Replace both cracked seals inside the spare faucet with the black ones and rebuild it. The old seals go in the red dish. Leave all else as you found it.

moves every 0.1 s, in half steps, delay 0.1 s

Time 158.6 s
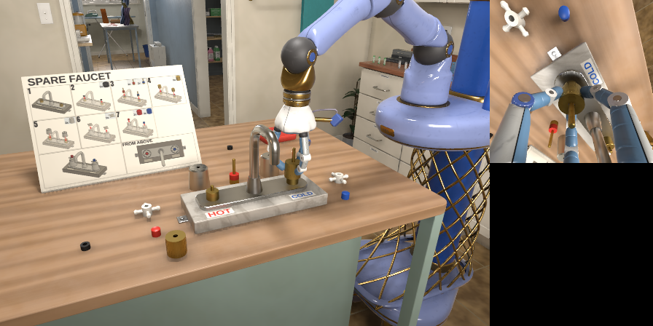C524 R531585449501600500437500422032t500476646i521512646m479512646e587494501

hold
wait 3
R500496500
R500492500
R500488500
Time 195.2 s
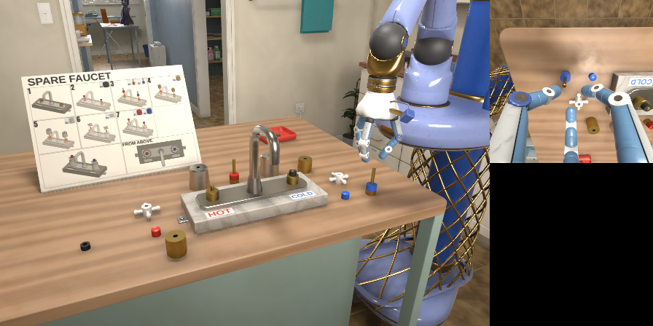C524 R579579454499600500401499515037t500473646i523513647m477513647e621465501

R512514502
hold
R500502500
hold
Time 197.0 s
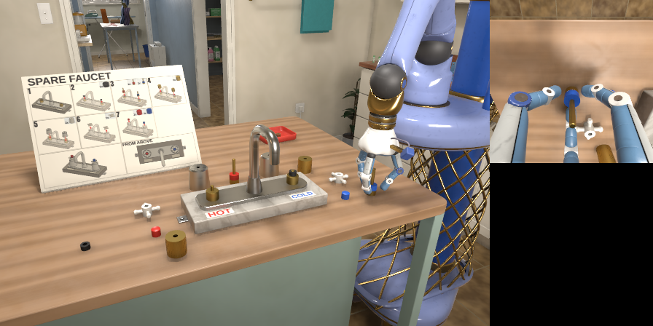C524 R581599454500600500401500514037t500473646i523513647m477513647e615475494

Rt500504501i495497500m505498500
hold
Rm505498500
Rt500506500i495497500m505497500
Rt500506500i495497500m505497500
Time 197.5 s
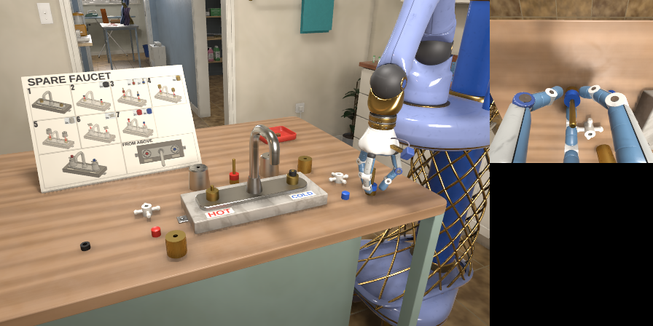C524 R581599454500600500401500514028t500477647i519510647m481511647e615475494

Rt500506500i495497500m505497500
Ri499500499m501500499
Rt500504498i494497497m506497497
Rt500507496i490495494m510494494
Rt500509495i486492493m514492493
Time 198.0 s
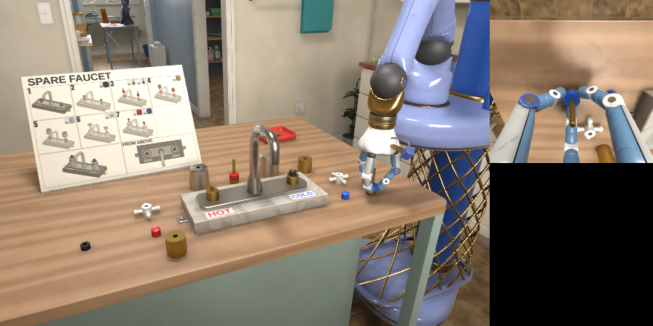C524 R581599454500600500401500514022t500482647i517510647m483510647e615475494

hold
Ri488493494m513493494
hold
hold
R500488500
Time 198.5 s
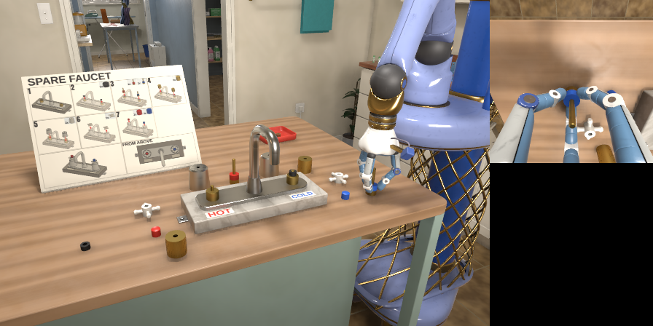C524 R581599454500600500401500514020t500482646i516509647m484509647e615475494

R500474500
R496460500
R487450500
R469442499
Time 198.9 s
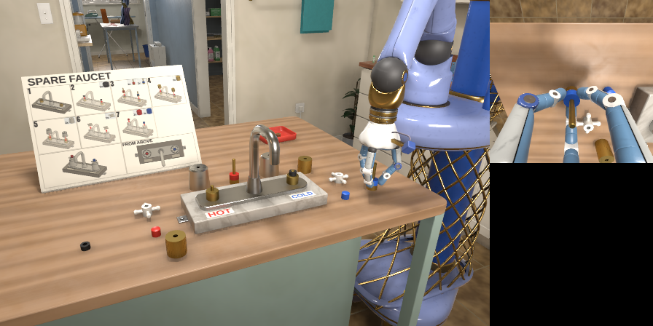C524 R580593454500600499401500514020t500482646i516509647m484509647e617471497

R450436496
R433440494
R422448493
R415458493
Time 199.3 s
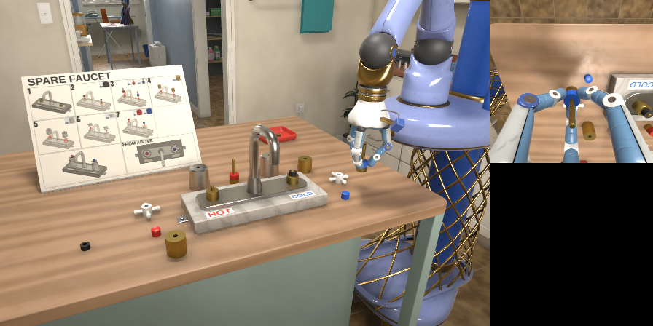C524 R568580452500600499401500514020t500482646i516509647m484509647e613470500

R412466494
R408472494
R408478494
R413488492
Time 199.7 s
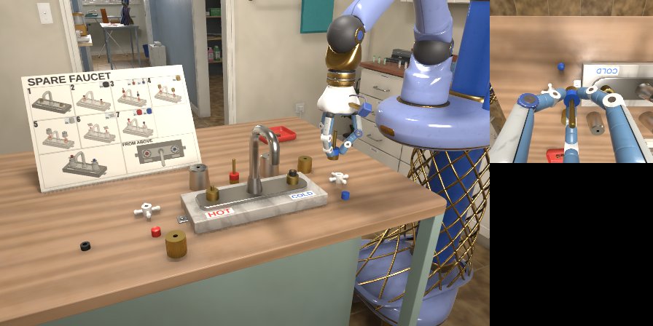C524 R549573451501600500401501514020t500482646i516509647m484509647e603478499

R424496494
R439504495
R454508498501500503500
R471512498
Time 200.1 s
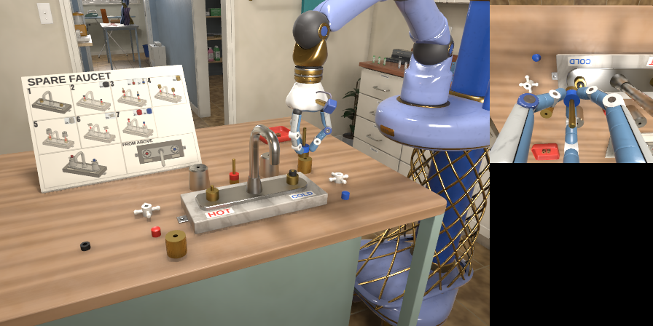C524 R534573450501600500401501514020t500482646i516509647m484509647e595488497

R488512498
hold
R500500500
hold
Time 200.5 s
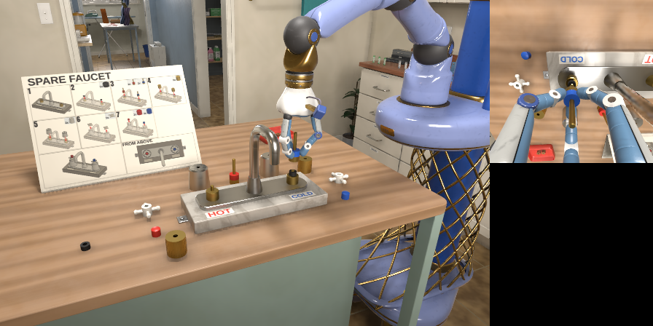C524 R531575449500600500401500514020t500482646i516509647m484509647e594490497

Ri487495494m513494494
hold
hold
hold
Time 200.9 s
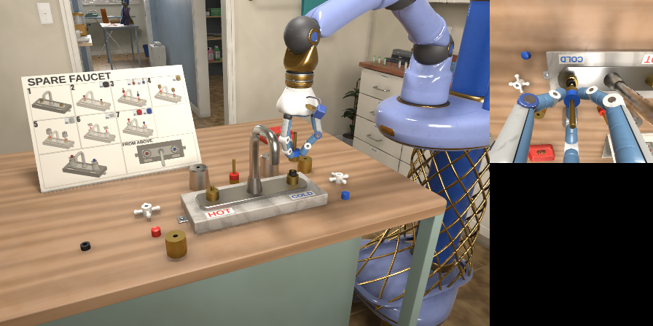C524 R531575449500600500401500514020t500483646i516509647m484509647e594490497

R500514500
R499528502
R497530501
R500520500
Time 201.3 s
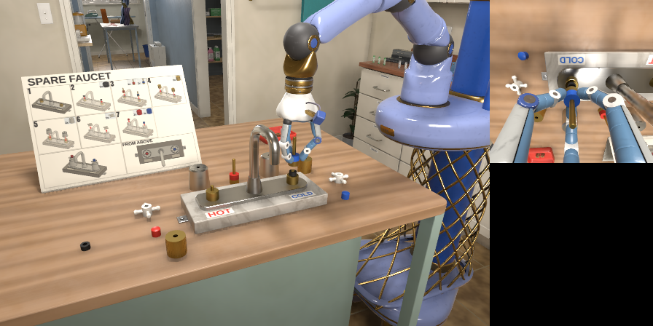C524 R531579449500600500401500514020t500483646i516509647m484509647e593492496

R500510500
hold
hold
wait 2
R500502500
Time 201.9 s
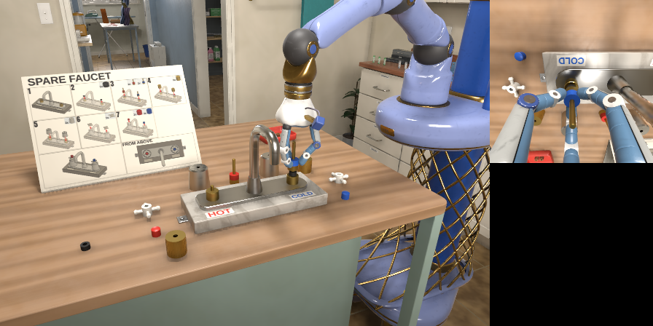C524 R531581449500600500401500514020t500483646i516509647m484509647e593492496

R502506501
R502508501
R500508500
R500508500
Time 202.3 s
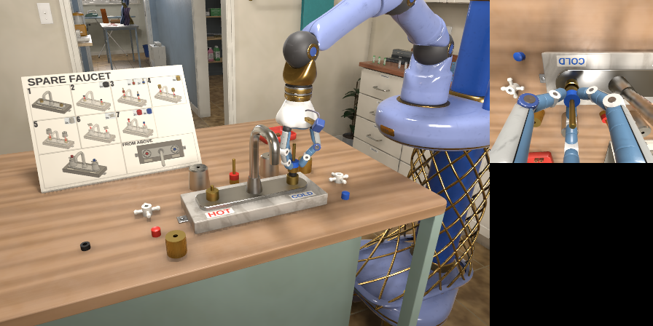C524 R531582449500600500401500514020t500483646i516509647m484509647e593493496

R500508500
R500508500
R500508500
R500508500
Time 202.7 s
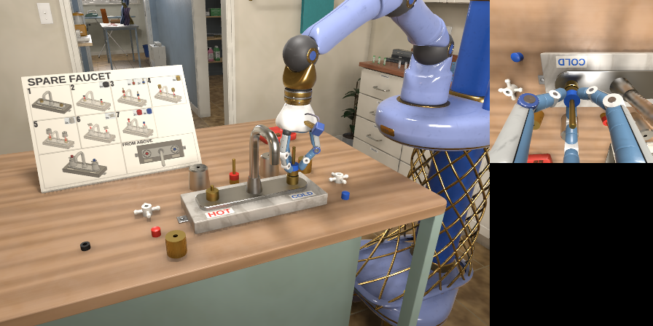C524 R531584449500600500401500514020t500483646i516509647m484509647e592494496

R500506500
R500504500i488494495m513495494
hold
R500500500
hold
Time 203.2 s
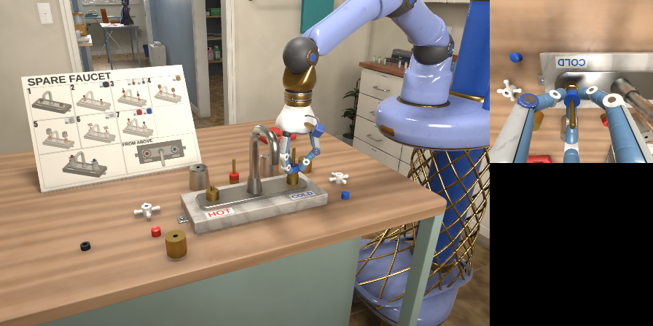C524 R531585449500600500401500514020t500483646i516509647m484510647e592494496

hold
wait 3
R500500500500498500500t500504498i493496497m507497497
Rt500501500i499500500m501500500
Rt500499500i501500500m499500500
